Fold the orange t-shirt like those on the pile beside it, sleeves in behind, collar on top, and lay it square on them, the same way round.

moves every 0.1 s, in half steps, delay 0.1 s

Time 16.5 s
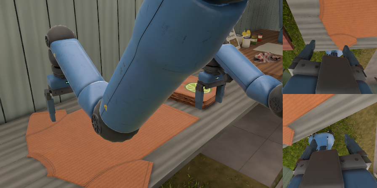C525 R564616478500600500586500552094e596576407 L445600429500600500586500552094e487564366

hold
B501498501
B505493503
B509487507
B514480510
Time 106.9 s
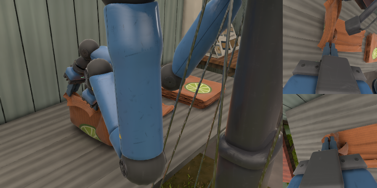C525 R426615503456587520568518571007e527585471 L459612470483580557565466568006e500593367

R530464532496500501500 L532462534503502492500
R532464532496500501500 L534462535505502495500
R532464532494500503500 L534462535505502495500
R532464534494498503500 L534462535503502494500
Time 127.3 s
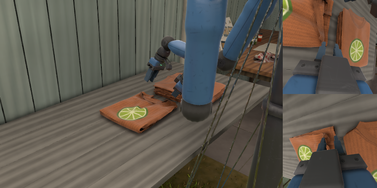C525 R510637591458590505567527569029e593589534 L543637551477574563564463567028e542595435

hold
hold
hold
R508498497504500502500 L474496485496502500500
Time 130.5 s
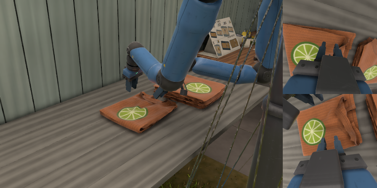C525 R519636539451581532569514571029e628594510 L487637561489595528568486572028e526585471

R500510498e500510500 L500508500e500510500
R500526500e500526500 L500526500e500528500
R500540500e500540500 L500540500e500540500
R500544500e500542500 L500546500e500544500
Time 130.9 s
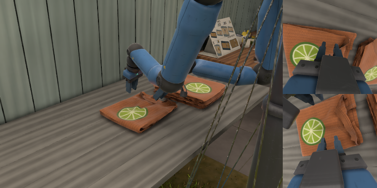C525 R519639539451581532569514571029e628597510 L487639561489595529568486572028e526588471

R500542500e500542500 L500542500e500542500
R500532500e500538500 L500532500e500538500
R500516500e500522500 L500516500e500522500
L500502500
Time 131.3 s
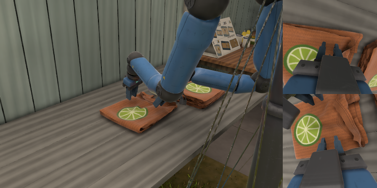C525 R519648539451581532569514571029e628607510 L487649561489595529568486572028e526598471

hold
hold
hold
R505506505502500498500 L508510503500502502500
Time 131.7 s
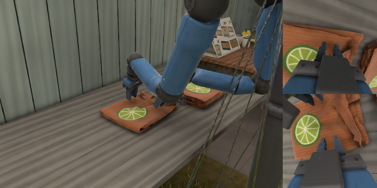C525 R519648539451581532569514571029e628607510 L487649561489595529568486572028e526598472

R513510510502500496500 L513518506498502504500
R517510510502500496500 L517518508
R517510512 L519512512498500502500
R516508514502500498500 L518508516498500504500
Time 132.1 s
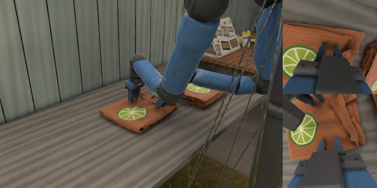C525 R522650541452581533569511572029e629607510 L491653563488595527569489571028e527597473

R518506516502500496500 L518506518498500504500
R520504517 L521504523498500502500
R522504519502500498500 L523502525498500502500
R522504519504500499500 L525502527498500502500
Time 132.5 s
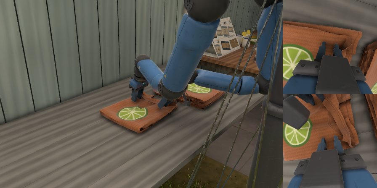C525 R526652544454582534569509572029e631606509 L494654567486596525569491571028e528596476

R520504521 L525502527498500502500
R520504519502500498500 L525500527
R522504519502500496500 L523502525498500502500
R520504519502500496500 L523502525498500502500
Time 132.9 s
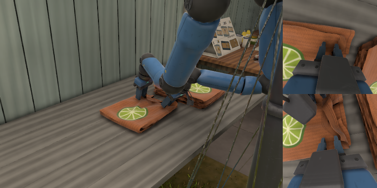C525 R531652549455582536569507572029e634606507 L500654573485596524570493572028e529593482

R520504519502502498500 L521502525498500502500
R520502517502500498500 L521500525
R520502517502500498500 L521500523498500502500
R520502519 L523500523
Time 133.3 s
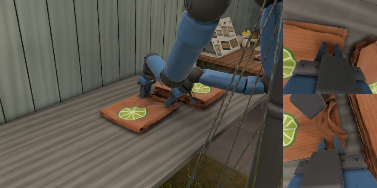C525 R536653553456582537569504572029e637605505 L505655580483596522570496572028e531588489

R520502519 L523500523498500502500
R520502519 L520502521498500504500
R520502517 L520500521
R520502517 L522500521498500502500
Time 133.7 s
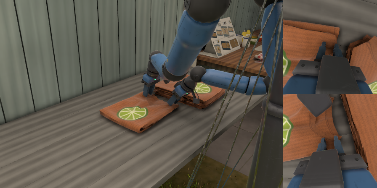C525 R539654557456582537569504572029e638605503 L509655584481596520570498572028e532585494

R518498516 L520498519498500502500
R512490514 L512488514
R505480507 L503480508
R496472500 L494470501498500502500
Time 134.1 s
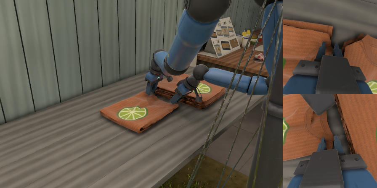C525 R543652560456582537569504572029e639604500 L513653588480596520570500572028e534581499

R489468493500500498514 L487468492498500504514
R478468485500500500500 L478470485498500504500
R469476478498500502532 L470476480496500503533
R463484475 L467486476
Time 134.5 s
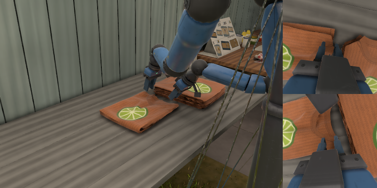C525 R539646558456582537569504572029e638605502 L509647586478596518570503572038e533582497

R465492473500500502500 L467494474498500502500
R478498483 L480496483498500502500
L493498495
hold
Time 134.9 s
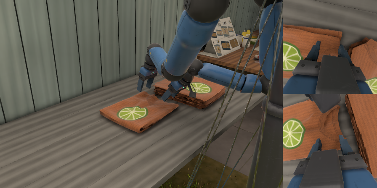C525 R533645553456582537569505572061e635605506 L503645581477596516570505571061e531585494

L502500500
hold
hold
hold
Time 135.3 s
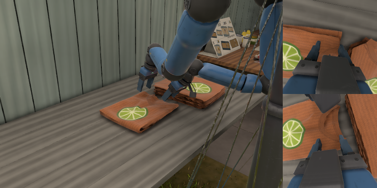C525 R534645554456582537569505572061e635605506 L504646581477596516570505572061e531585494

R495510493500500498512 L494510497500500500511
R489522489 L489522495
R489532491502500498500 L487532494502500498500
R491534495 L489534495
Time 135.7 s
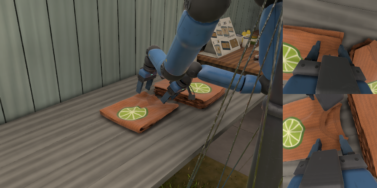C525 R532649552457582538570504572061e634606507 L502650581477596516570504572068e530585493

R495532495 L494534497
R500530498 L500530500
R502526500 L500524500
R502520500 L500518500
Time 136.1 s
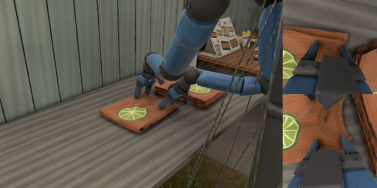C525 R531656551457582538569504572073e633606507 L501657580478596517570504572072e530584494

R500514500 L500514500
R500512500 L500510498
L500508498
L500506500
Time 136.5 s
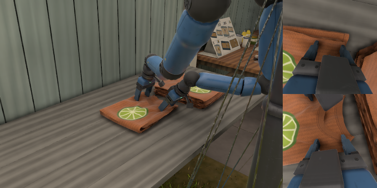C525 R531657551456581538570504572073e633606507 L501658580477596517570504572072e530584494

R502508500
hold
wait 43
R502508500498500498490 L500506498500500500490
R500508498498500498490 L500508498500500500490
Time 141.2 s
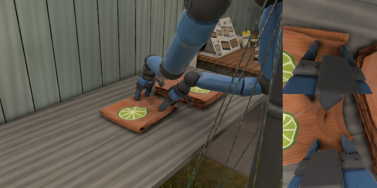C525 R531657551456581538570503572073e633606507 L501658580478596517570503572072e530584494

R499508496498500500490 L497508496498500500490
R497508496 L495506493498500500490
R497508496 L495506493498500500490
R495508495498500500490 L495508493498500500490
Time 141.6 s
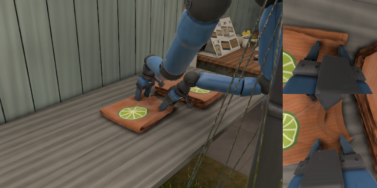C525 R531657551456581538570504572064e633606507 L501658580478596517570503572063e529584494

R495508493498500500490 L493508491498500500490
R495508493498500500490 L493506491498500502490
R495508493498500500490 L493506493498500502490
R495508495496500500490 L495508493498500502490
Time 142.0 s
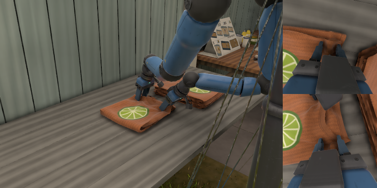C525 R529657550456581538570504572046e633606508 L499658579477596517570504572044e529585493

R495508495 L493508493
R495508495498500500490 L493506493498500500490
R495508493498500500490 L493508491498500500490
R495508493496500500490 L493508491498500502493
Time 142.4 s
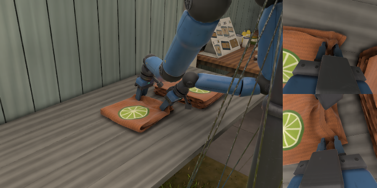C525 R529657548456581538570505572030e632606508 L498658578477596516570505572028e529586492

R495508495496500501490 L491508491
R495508495496500501493 L493510491496500501490
R495508493 L493510491496500501490
R495510493496498500491 L493510493496500501490
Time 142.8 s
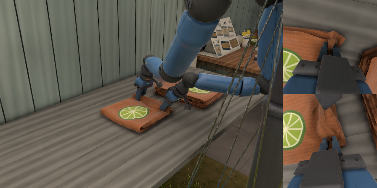C525 R528657548455581537570507571019e632606508 L497658577475596515570507571019e529586492

R495510495498498500491 L493510491498500502491
R495510495498500500493 L493510491498500500492
hold
R497510496498500498494 L495510495498500500492
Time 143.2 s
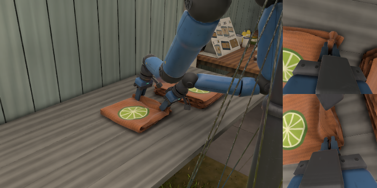C525 R527657547454581536569508572011e632606509 L497658576475596514570508571016e529586491

R499510496498500498494
R500510498496500500495 L497510496498500500492
R500510498496500500495 L497510496498500500492
R500510498498500498495 L497510496500500500493
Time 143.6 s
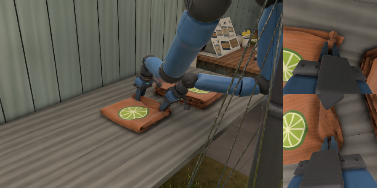C525 R526657547453581536569508572010e632606509 L497658576475596514570508571015e529586491

hold
hold
hold
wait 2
R499498496 L495498493500500498500
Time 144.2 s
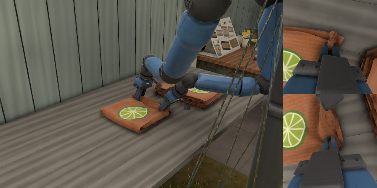C525 R526657547454581536569507572010e631606509 L497658576475596515570507571015e529587491

R497486496496500500500 L491484491503500494500
R493480493 L489478493505500493500
R491476491496500501500 L491474493505500495500
R493472489 L491472491505500495500
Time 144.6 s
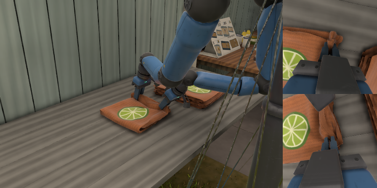C525 R525653545453582534569509572009e631606509 L495654574479596518570502571014e528590487

R493470491498500504500 L491470491507500495500
R489468491496500503500 L491468491509500493500
R487466488496500503500 L488466486507500493500
R486464484496500503500 L484464484507500493500
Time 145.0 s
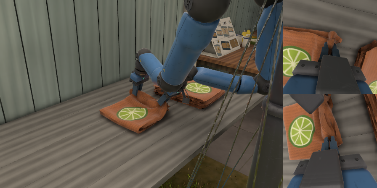C525 R523646543451581532569513571008e630607509 L493647572484596523570495571014e527592482

R486464484496500503500 L486464486507500493500
R491476491 L491478491505500495500
hold
L500500500
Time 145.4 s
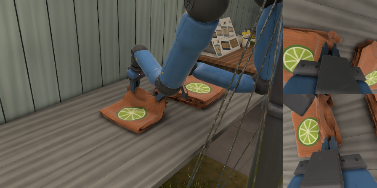C525 R521641541450581531569515571008e628607510 L491642569487596527570490571014e526594479

R502500500
hold
hold
hold
hold
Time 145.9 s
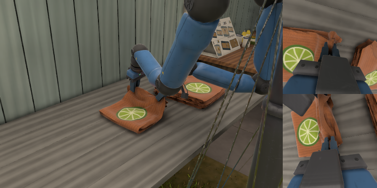C525 R521641541450581531569515571008e628607510 L491642570487596526570490571014e525594479

hold
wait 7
R500494500 L500494500
R500484500e500484500 L500482500e500484500
R500470498e502466500 L500468500e500466500
